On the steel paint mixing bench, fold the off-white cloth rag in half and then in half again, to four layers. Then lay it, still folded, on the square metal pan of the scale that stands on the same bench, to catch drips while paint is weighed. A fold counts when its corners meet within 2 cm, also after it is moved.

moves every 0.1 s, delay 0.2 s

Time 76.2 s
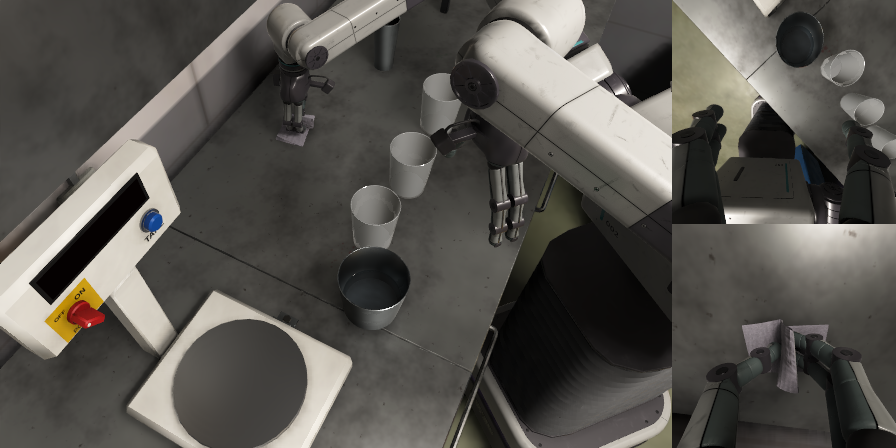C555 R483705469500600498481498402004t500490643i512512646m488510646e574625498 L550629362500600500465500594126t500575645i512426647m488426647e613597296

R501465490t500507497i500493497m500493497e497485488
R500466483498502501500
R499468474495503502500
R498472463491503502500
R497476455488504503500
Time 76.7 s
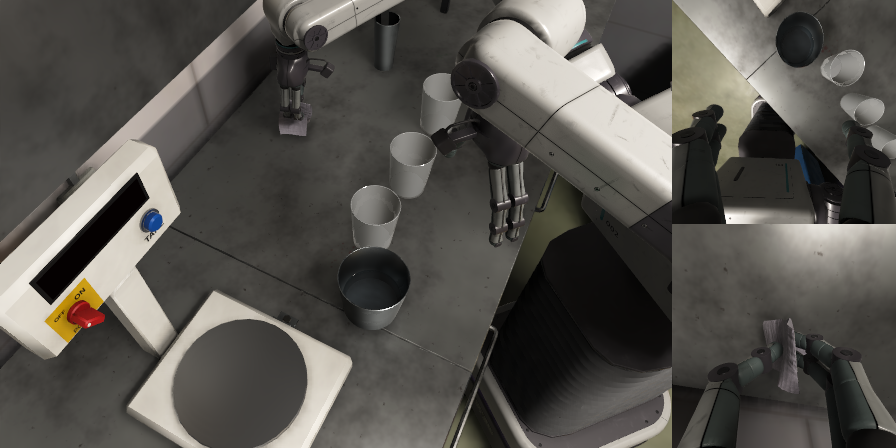C555 R483690465500600498480498402004t500491644i512512646m488510646e575619495 L551629362500600500465500594126t500575645i512426647m488426647e614597296

R497478450487505503500
R497479450487504503500
R497481447487504504500e493494488
R497485448487504505500e493494489
R497489447487504505500e492497490
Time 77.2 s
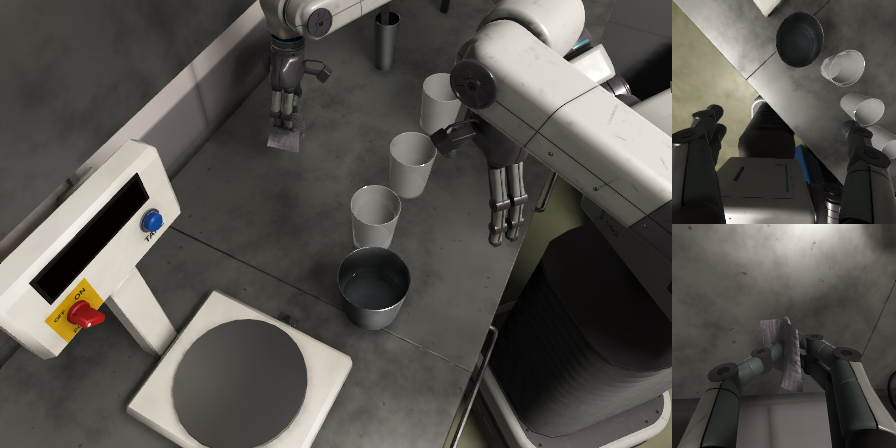C555 R481678441494598479474478406004t500491644i512512646m488510646e574616491 L550629362500600500465500594126t500575645i512426647m488426647e613597296

R497493446486503505500e491499491
R497497446486503505500
R497498446487503506500
R497499445487503506500
R497499445487503506500
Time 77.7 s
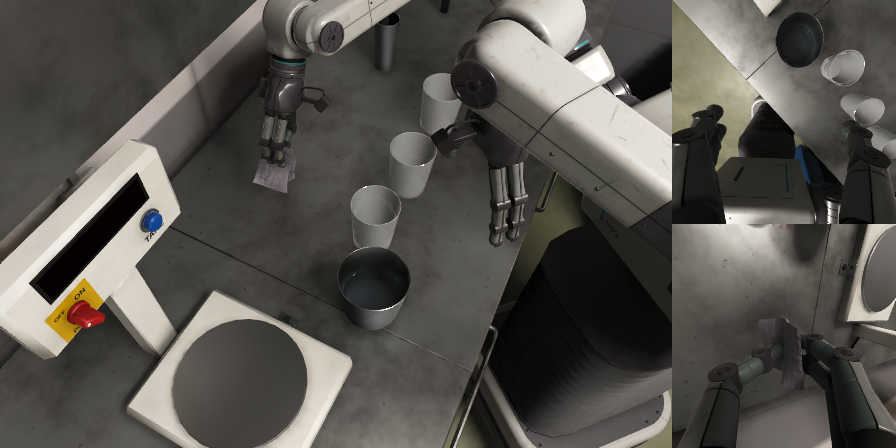C555 R478674414485589458471455416003t500491643i512513646m488510646e571614487 L551629362500600500465500594126t500575645i512426647m488426647e613597296

R497499446487503506500
R497499446487503506500e484504485
R497500446487504506500e483505483
R497500446487504506500e482506481
R496500446487503506500e481506478
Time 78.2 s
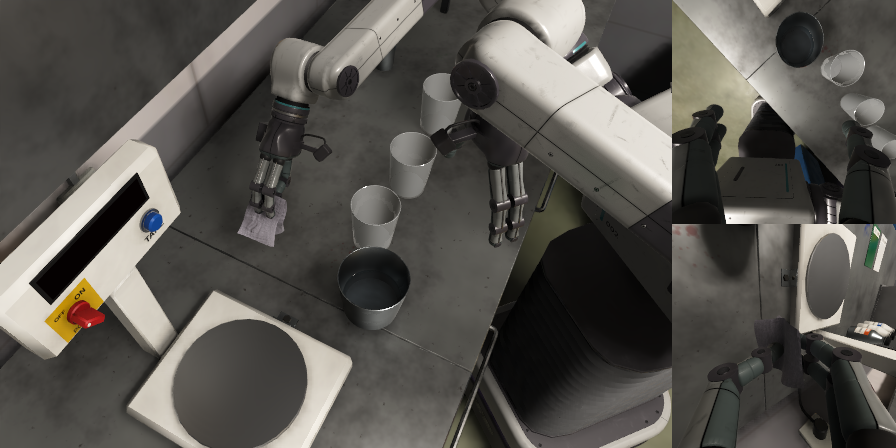C555 R476674382473574439472433431003t500491643i512513646m488510646e564614479 L551629362500600500465500594126t500575645i512426647m488426647e613597296

R496500446487503506500e480505474
R497500449489503505500e481505473
R498501451491502504500e481506471
R498501455493501503500e482506469
R497502459e484505467
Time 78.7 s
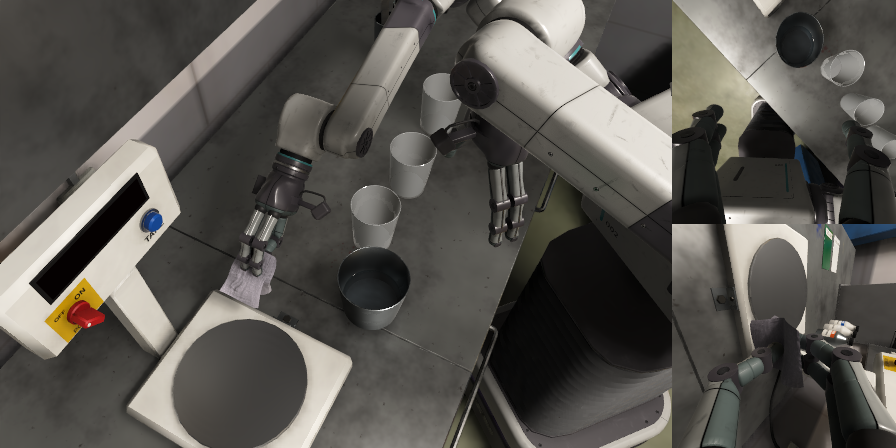C555 R474674357464559428474419447003t500491643i512513646m488510646e558615469 L550629362500600500465500594126t500575645i512426647m488426647e613597296

R498503459498500502500e483510468
R498503458498500502500e479524476
R498504459e474540482
R498505462498500501500e473550486
R498502467e477554487
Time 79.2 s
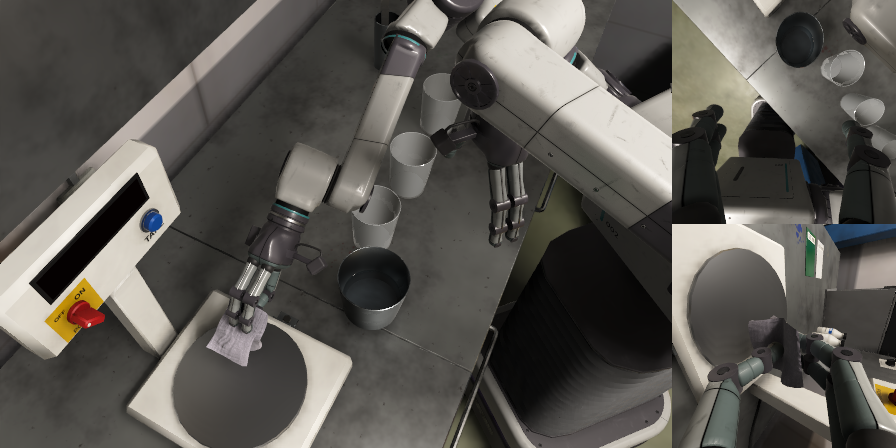C555 R472676332462552424476415453003t500491643i512513646m488510646e547624453 L551629362500600500465500594126t500575645i512426647m488426647e613597296

R499503474498500501500e481554489
R498496486e490535493
hold
hold
hold
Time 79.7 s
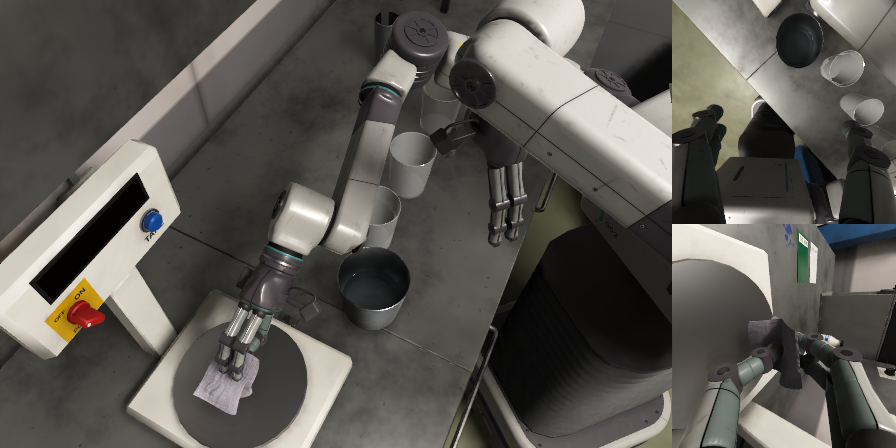C555 R470678320462551423477414455003t500491643i512513646m488510646e540642450 L550629362500600500465500594126t500575645i512426647m488426647e613597296

hold
hold
hold
hold
hold
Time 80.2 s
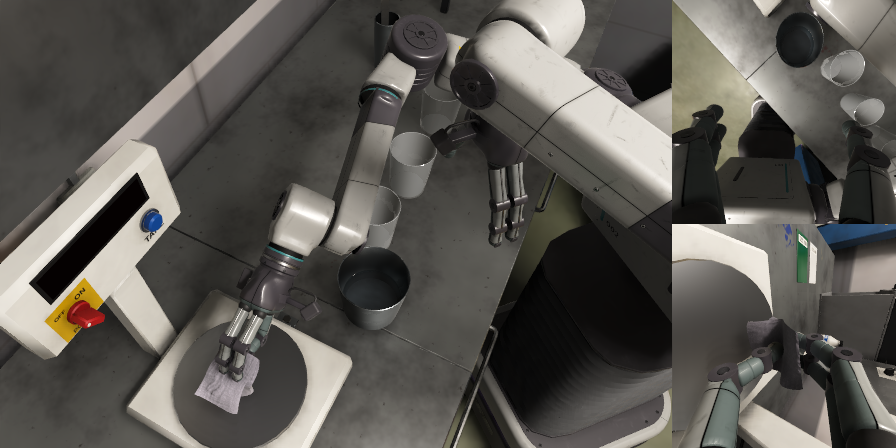C555 R470678320462550422477413455003t500491643i512513646m488510646e540643450 L550629362500600500465500594126t500575645i512426647m488426647e613597296

hold
hold
hold
hold
hold
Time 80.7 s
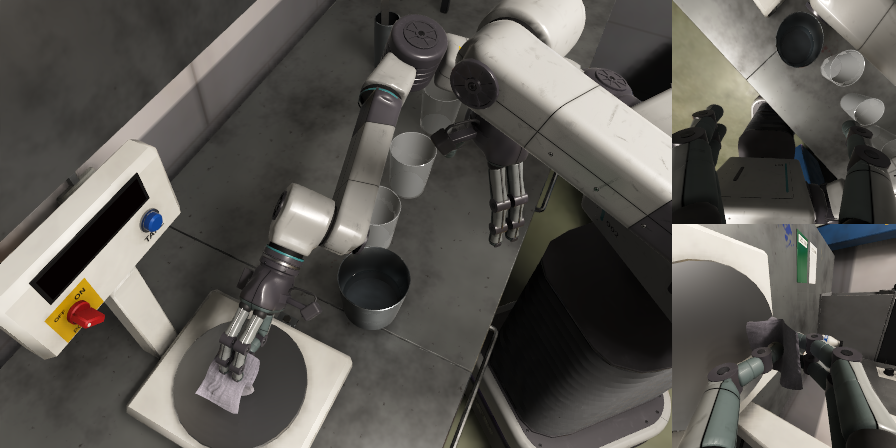C555 R470678320462550422477413455003t500491643i512513646m488510646e540643450 L550629362500600500465500594126t500575645i512426647m488426647e613596296

hold
R500507499498499502500
R498515499496498503500e498510499
R498519501e498508498
R500514503498499501500e499505499
R505510506500499500500
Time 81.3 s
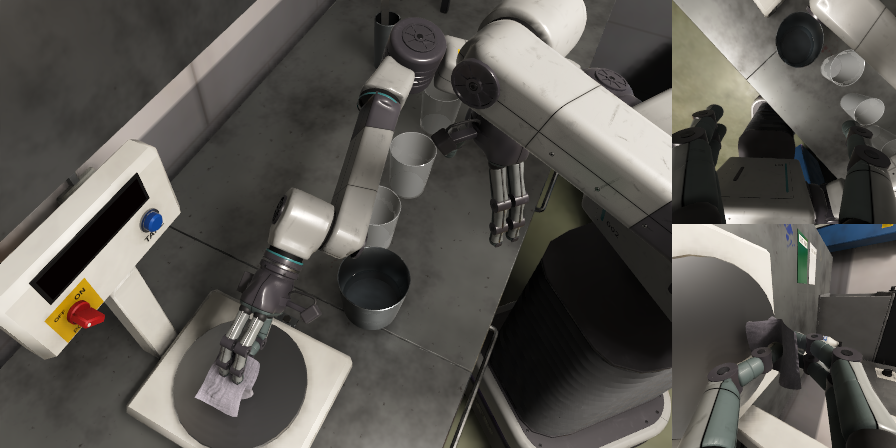C555 R470681319462547421480412457003t500491643i512513646m488510646e539645450 L551629362500600500465500594126t500575645i512426647m488426647e613597296

R508509510503500499500
R509507512505500497500
R508505512505500497500
R508505513505500498500
R509507513506500498500
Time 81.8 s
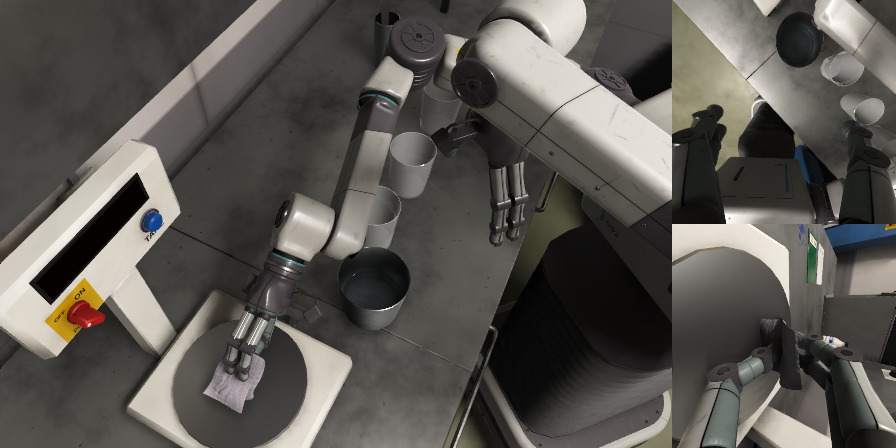C555 R471688323463549421479413455003t500491643i512513646m488510646e540645453 L551629362500600500465500594126t500575645i512426647m488426647e614596296

R508505511507500497500
R507504509507500496500
R506502507507500497500
R505502506506500497500
R504500503504500498500
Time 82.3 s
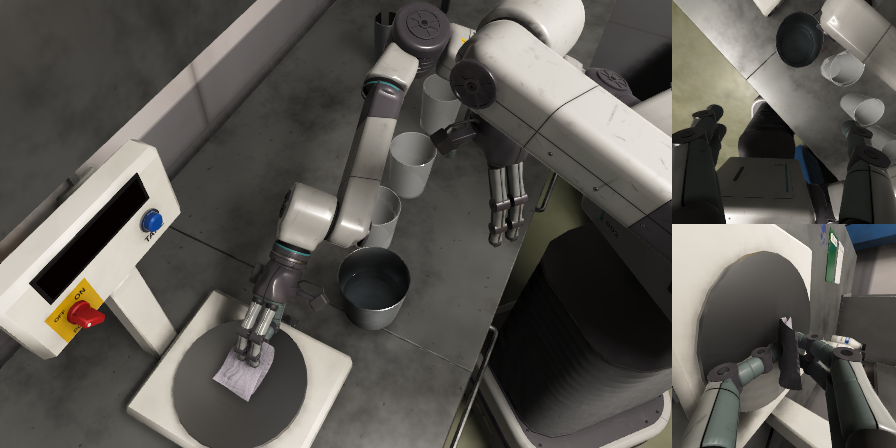C555 R474692330466560428474420446003t500491643i512513646m488510646e542639456 L550629362500600500465500594126t500575645i512426647m488426647e613597296

hold
hold
hold
R501491497499501501500
R500482495497502502500
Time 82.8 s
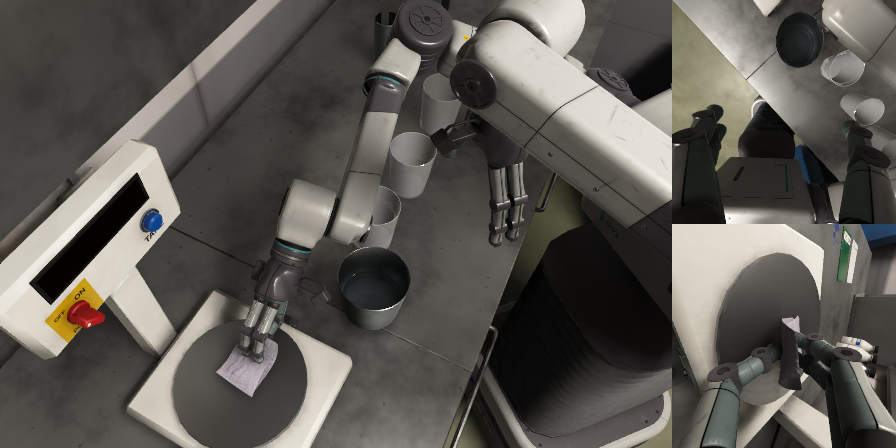C555 R475692332468564431472423442003t500491643i512512646m488510646e542638455 L550629362500600500465500594126t500575645i512426647m488426647e613597296

R499477492496502502500
R498477490496501502500
R496477487495501503500
R494478485494501504500
R494481485494500503500
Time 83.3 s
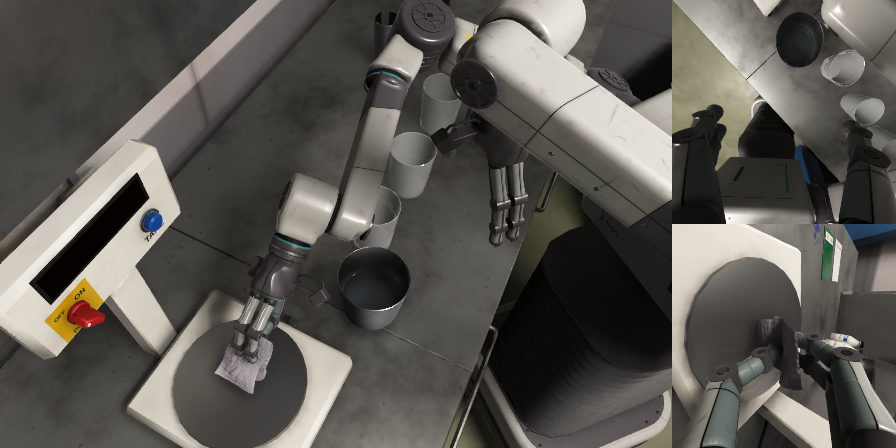C555 R473684328464559428473420447003t500491643i512513646m488510646e542636454 L551629362500600500465500594126t500575645i512426647m488426647e613596296

R495484487495499504500
R498490492500495509500e497506493
R501495497507490516500e498505496
R502498500512483525500e498503496
R502498500516479532500e499500496
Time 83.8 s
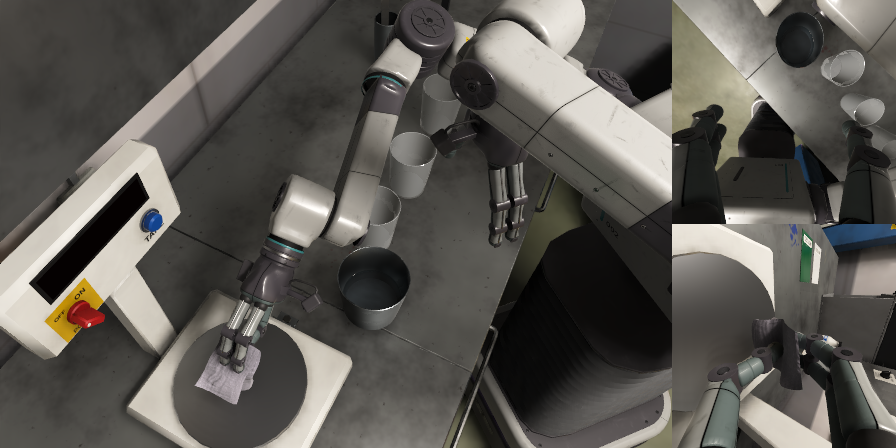C555 R470676322462552423484415450003t500491643i512513646m488510646e542636451 L550629362500600500465500594126t500575645i512426647m488426647e613597296

R502499500518476536500e498503496
R502499499520475538500
R501498500520474538500e499501496
R502497499520474538500e498503495
R502499500520475538500
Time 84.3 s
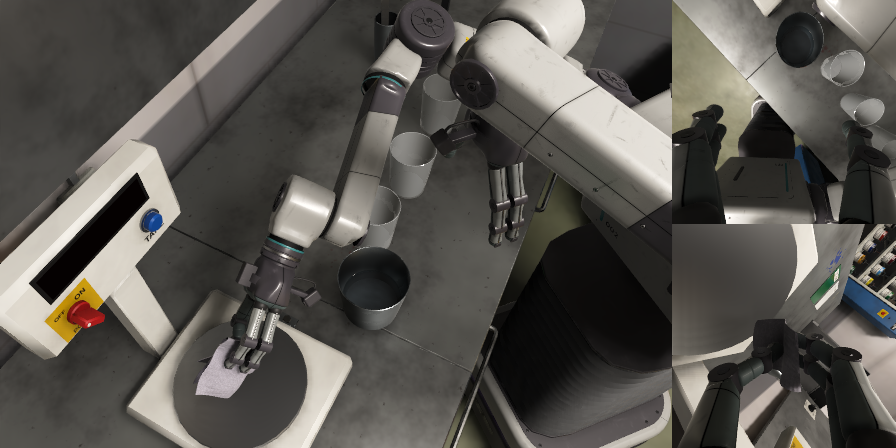C555 R470676322461551423552444436003t500491643i512513646m488510646e542636451 L550629362500600500465500594126t500575645i512426647m488426647e613597296

R502498500520475538500e499501496
R503499499519474538500e498505497
R502499499520474538500
R501499500520475538500e499501496
R502497500520474539500e498504497
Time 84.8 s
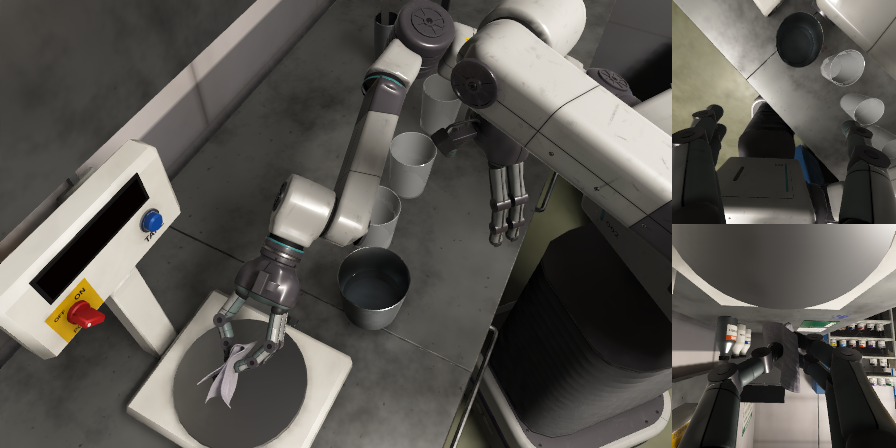C555 R470676322462551423592514464003t500491643i512512646m488510646e542636451 L551629362500600500465500594126t500575645i512426647m488426647e613596296

R502499500520474538500
R502498499519474538500e499501496
R502498499519475537500e499503497
R502499500518477534500i500493498
R502498500515481529500e499502497
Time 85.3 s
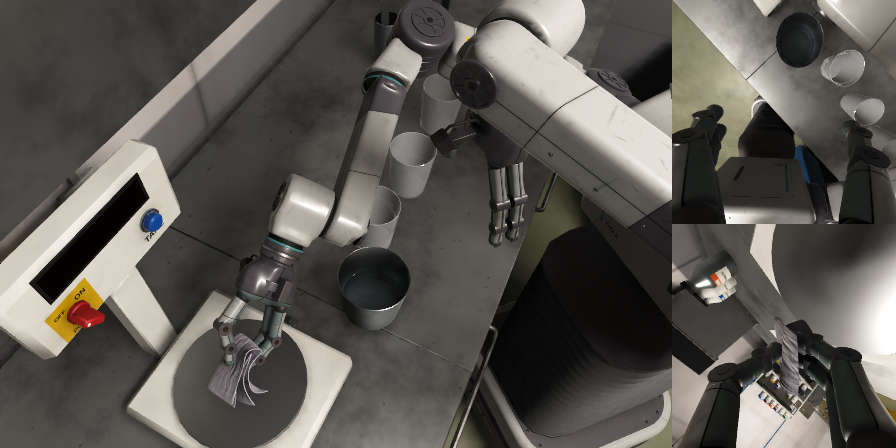C555 R470676322462551423563575519003t500491644i512512646m488510646e542636451 L551629362500600500465500594126t500575645i512426647m488426647e613597296

R502499499511486521500
R502499499506492512500
hold
hold
hold
